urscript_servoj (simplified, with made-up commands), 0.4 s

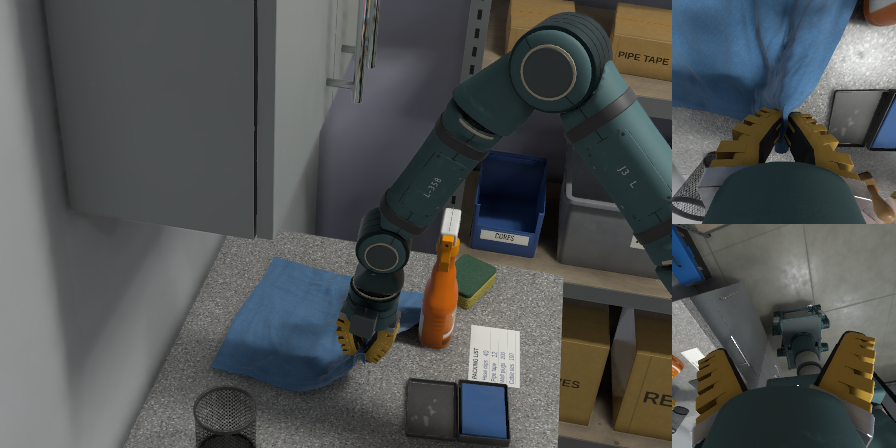R joints -43 37 -9 104 -14 52 44, 459 75 248, 0 0 -100, 0 -100 0, 87. L joints 55 24 -30 114 22 21 -99, 135 629 73, 0 8 -100, 1 -100 -8, 1. Torso joints 184. Camera -905 384 1058, 78 22 -59, 31 -95 5
right: servoj([-0.7456, 0.6378, -0.1640, 1.8110, -0.2398, 0.9155, 0.7708])
right: rq_move(1)
left: servoj([0.9625, 0.4224, -0.5239, 1.9974, 0.3827, 0.3679, -1.7230])
left: rq_move(253)
set_torso([0.184])

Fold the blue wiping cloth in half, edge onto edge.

left: servoj([0.9490, 0.4343, -0.5513, 1.8420, 0.3539, 0.3498, -1.6765])
left: rq_move(252)
